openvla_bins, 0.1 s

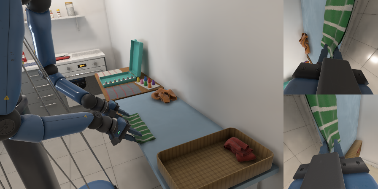R -22 195 859, 78 41 47, 52 -85 -13, 22. L -91 125 1040, 78 41 47, -52 84 13, 22. Base. Camera 540, -11 -91 -40

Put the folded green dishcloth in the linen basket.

128 128 128 128 128 127 1 129 128 128 128 128 128 0 128 128 128
